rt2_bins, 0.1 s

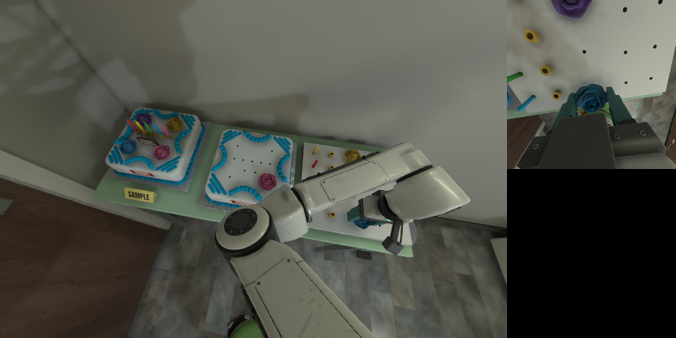R 659 -88 44, 0 0 -100, 0 -100 0, 55. Base. Head 10 64. Camera 503 206 579, 43 8 -90, 17 -99 0

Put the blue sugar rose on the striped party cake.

0 130 138 140 128 128 128 111 128 128 128 128 128
